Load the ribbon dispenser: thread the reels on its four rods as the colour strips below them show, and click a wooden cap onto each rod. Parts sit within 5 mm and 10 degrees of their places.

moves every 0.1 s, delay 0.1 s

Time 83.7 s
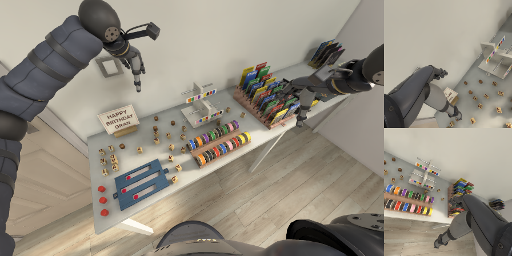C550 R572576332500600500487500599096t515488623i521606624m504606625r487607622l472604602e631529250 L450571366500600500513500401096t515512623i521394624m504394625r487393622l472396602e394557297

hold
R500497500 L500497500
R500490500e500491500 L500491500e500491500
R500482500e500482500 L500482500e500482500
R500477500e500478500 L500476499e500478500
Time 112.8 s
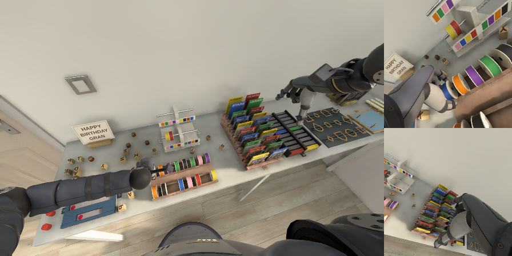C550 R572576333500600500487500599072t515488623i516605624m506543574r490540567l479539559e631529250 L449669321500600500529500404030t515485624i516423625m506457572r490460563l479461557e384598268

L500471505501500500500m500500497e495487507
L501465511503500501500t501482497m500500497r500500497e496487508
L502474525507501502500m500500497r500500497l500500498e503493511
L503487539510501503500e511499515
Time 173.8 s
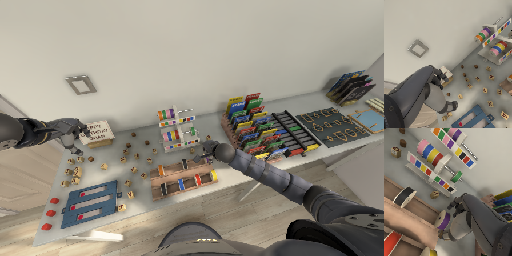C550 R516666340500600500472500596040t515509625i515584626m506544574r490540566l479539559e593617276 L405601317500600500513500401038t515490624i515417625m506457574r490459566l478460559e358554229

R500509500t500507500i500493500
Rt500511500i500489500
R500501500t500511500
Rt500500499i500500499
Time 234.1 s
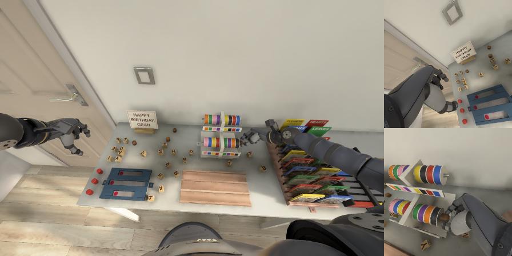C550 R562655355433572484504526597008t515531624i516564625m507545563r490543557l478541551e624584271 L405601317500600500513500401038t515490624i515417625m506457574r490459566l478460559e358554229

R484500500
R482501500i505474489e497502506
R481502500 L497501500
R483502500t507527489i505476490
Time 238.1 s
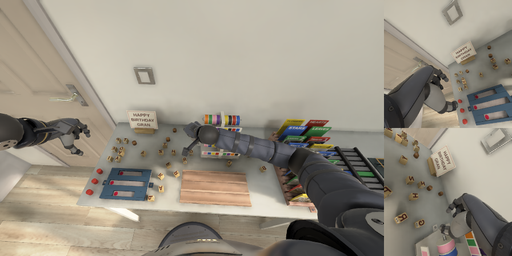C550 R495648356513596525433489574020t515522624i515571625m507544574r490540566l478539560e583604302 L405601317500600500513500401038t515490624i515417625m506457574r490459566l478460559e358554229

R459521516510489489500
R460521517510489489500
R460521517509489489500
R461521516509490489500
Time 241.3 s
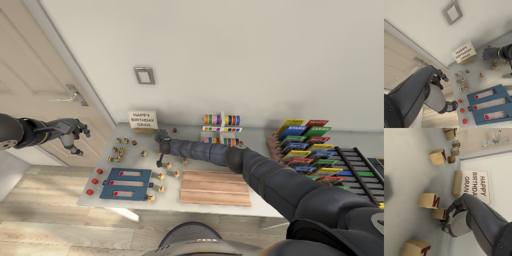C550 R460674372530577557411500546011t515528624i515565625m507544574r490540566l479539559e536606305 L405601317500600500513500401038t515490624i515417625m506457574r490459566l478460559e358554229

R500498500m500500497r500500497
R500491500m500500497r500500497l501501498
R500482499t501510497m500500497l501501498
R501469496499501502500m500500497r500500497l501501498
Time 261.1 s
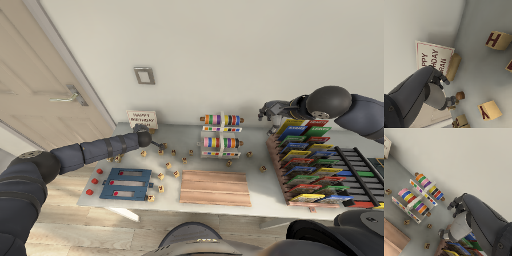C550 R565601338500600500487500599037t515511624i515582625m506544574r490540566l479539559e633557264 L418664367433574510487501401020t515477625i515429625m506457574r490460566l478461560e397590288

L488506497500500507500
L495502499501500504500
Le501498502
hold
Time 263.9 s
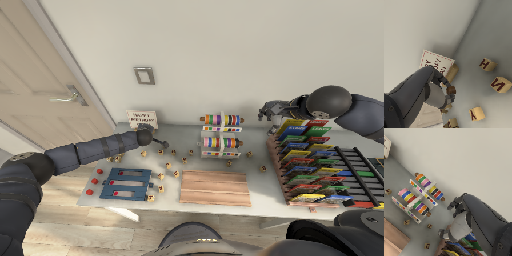C550 R565601338500600500487500599037t515511624i515582625m506544574r490540566l479539559e633557264 L434660364456589510487504401009t515471624i515438625m506456564r491459557l479460552e393588287

L531497496499501483500
L531496496500500483500r500498499
L531496496500500482500
L531497496499500482500
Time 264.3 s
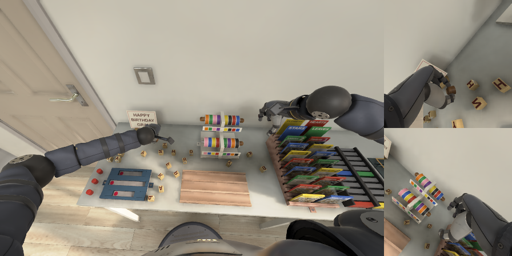C550 R565601338500600500487500599037t515511624i515582625m506544574r490540566l479539559e633557264 L451658362485598509488508401010t515471624i515438625m506455563r490458556l478459551e393591285

L531496497499501482500e502505498
L531497496500501482500e502506498
L531497496500500482500
L531497496500500482500
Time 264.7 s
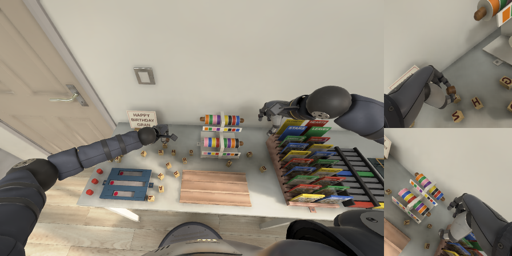C550 R565601338500600500487500599037t515511624i515582625m506544574r490540566l479539559e633557264 L464657361509599509489510401010t515471624i515438625m506455563r490457556l478459551e394593284

R500499500 L531497496500501482500
L531498496500501482500
L531498496499500483500
L531498496499500483500
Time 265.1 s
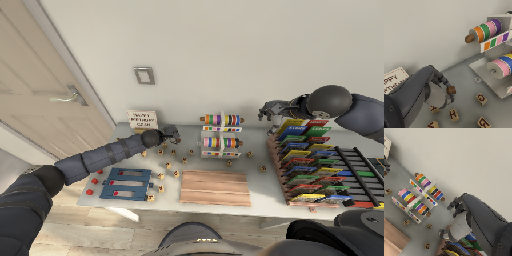C550 R565601338500600500487500599037t515511624i515582625m506544574r490540566l479539559e633557264 L479655359536593508492512401010t515471624i515438625m506455563r490457556l478459551e397598282

L532498496500500482500e511514495
L531500496500500483500
L530501497500500485500
L524504497500500489500
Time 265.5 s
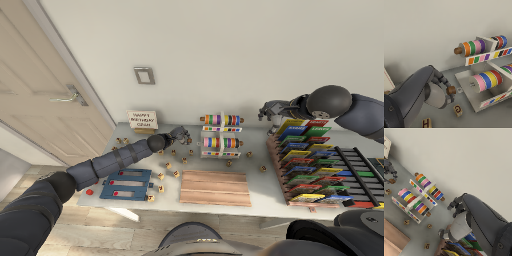C550 R565601338500600500487500599037t515511624i515582625m506544574r490540566l479539559e633557264 L494654358559581507495513401010t515471624i515438625m506455563r490457556l478459551e402605280

L516505498500500494500
L508503499
L502501500500500499500
hold
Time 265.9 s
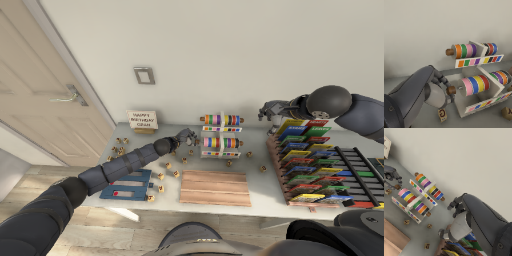C550 R565601338500600500487500599037t515511624i515582625m506544574r490540566l479539559e632557264 L502655357567574507496513401010t515471624i515438625m506455563r490457556l478459551e408610279

hold
L503499500
L507499500
L508500500
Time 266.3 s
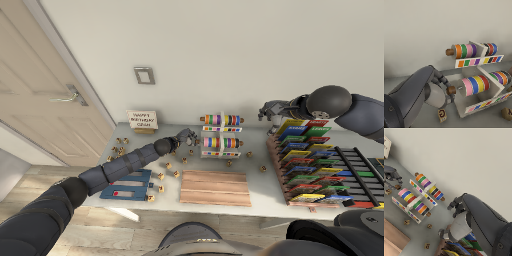C550 R565601338500600500487500599037t515511624i515582625m506544574r490540566l479539559e633557264 L503655357567573507496513401010t515471624i515438625m506455563r490457556l478459551e408610279

L507500500
L506500500
L506500499
L504500499
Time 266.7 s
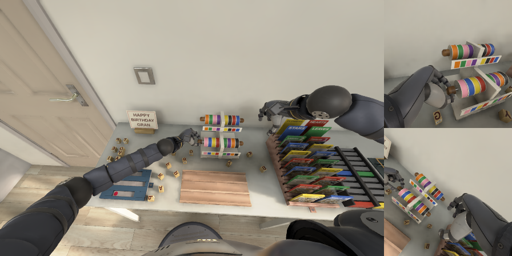C550 R565601338500600500487500599037t515511624i515582625m506544574r490540566l479539559e632557264 L506655357567574507496513401010t515471624i515438625m506455563r490457556l478459551e411611279

hold
L500500500
hold
Lt502486496i502513496
L500500500t503477492i504522492m500500501r500500501
L501500500t503471489i505527489
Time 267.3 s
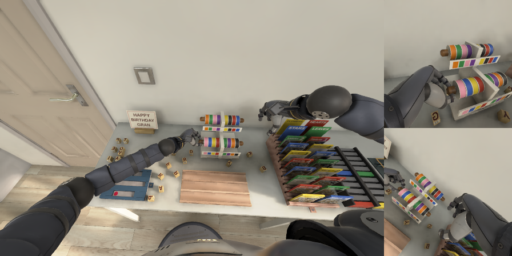C550 R565601338500600500487500599037t515511624i515582625m506544574r490540566l479539559e633557264 L507655357567574507496513401009t515471624i515438625m506455563r490457556l478459551e412611279

L504500500
L507500500r499500500
L511500499t504472489i505525489m500500499
L515500499t505473490i505524490
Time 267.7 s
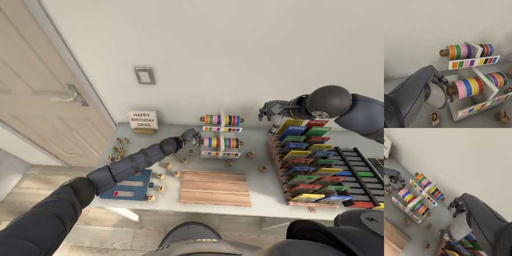C550 R565601338500600501487499599037t515511624i515582625m506544574r490540566l479539559e633557264 L508655357567574507496513401009t513470624i515439625m506455563r490457556l478459551e413612280

L517501499t506475491i504523491r500500499
L518501499i504522491
R504502501 L517501499t506476492
Lt506476492i504521492
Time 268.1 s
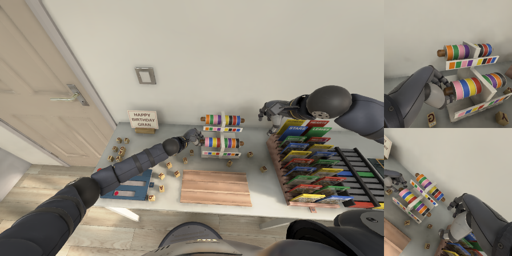C550 R565601338500600501487499599037t515511624i515582625m506544574r490540566l479539559e633557264 L511655357567574508497513401009t511471624i516440624m506455563r490457556l478459551e416613280

L514500498t506475491
Lt506474491i504522491
L513500498t505480494i503517494
L510500498t502493499i501506499
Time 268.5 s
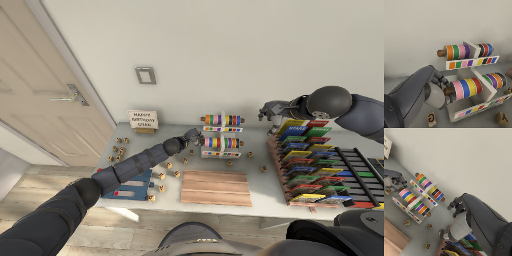C550 R566601338500600501487500599037t515511624i515582625m506544574r490540566l479539559e634557264 L511655357566574508497513401009t511471624i516440624m506455563r490457556l478459551e417613280

L505500499t500501500i500499500
R502500501 L501501499t500502500i500498500
L497501499t500503500i500497500
Lt500504500i500496500
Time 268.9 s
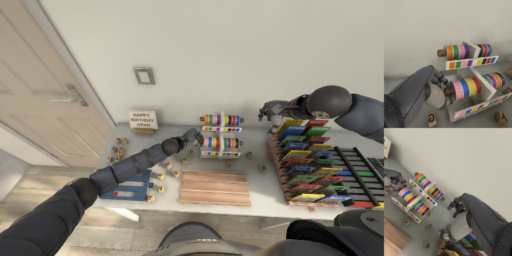C550 R565601338500600500487500599037t515511624i515582625m506544574r490540566l479539559e633557264 L510655357567574507497513401012t511473624i515437625m506455563r490457556l478459551e414613279

R499500500 L497500500
L493497500
R499500500 L487493500t502503500i500496500m500501504r500501502l500501502
L479486500t503511500i500487500m500502507r500502506l500502505e477487501
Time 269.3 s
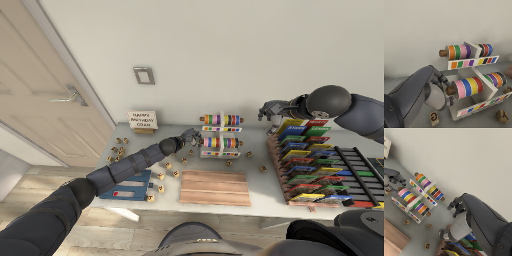C550 R565601338500600500487500599037t515511624i515582625m506544574r490540566l479539559e632558264 L507654357567574507496513401017t511477624i515434625m506455563r490457556l478459551e412612279

L471480500t503518500i500479501m500502508r500501505l500501504e470481501
L470476500t502516500i500481500m500500506r500501503e469479500
R501500499 L473474500i500489500m500499505r500500502l501500502
L480479500t501504500i500496500r500500502
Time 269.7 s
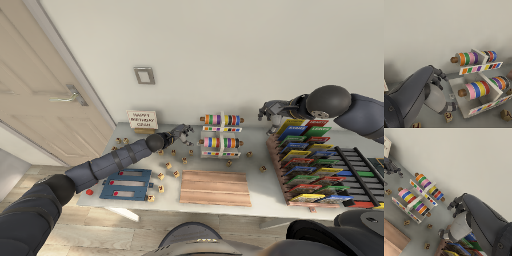C550 R565601338500600500487500599037t515511624i515582625m506544574r490540566l479539559e633558264 L495645357567574507496513401043t514493624i515413625m506457571r490459561l478460555e401605279

L488487501r500500502
R500500500 L495495500r500500502l500500502
Lm500500501r500500502
Lr500500502l500500502
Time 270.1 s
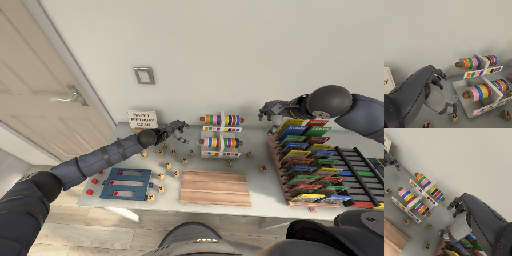C550 R565601338500600500487500599037t515511624i515582625m506544574r490540566l479539559e632557264 L491640357567574507496513401047t515496624i515411625m506456574r490459564l478461558e395600279

hold
L500500500r500501501
Lr500501501
hold
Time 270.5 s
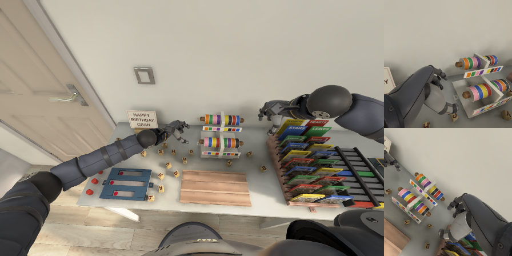C550 R565601338500600500487500599037t515511624i515582625m506544574r490540566l479539559e633557264 L491640357567574507496513401047t515496624i515411625m506456574r490459565l478461559e395600279

hold
hold
hold
hold
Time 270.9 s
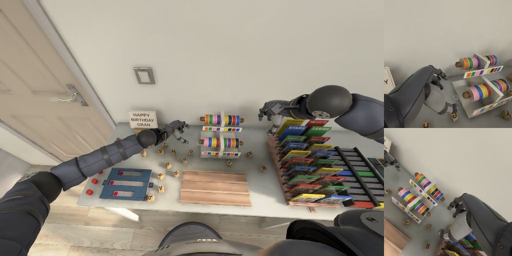C550 R565601338500600500487500599037t515511624i515582625m506544574r490540566l479539559e632557264 L491640357567574507496513401047t515496624i515411625m506456574r490460566l478461559e395600279

done
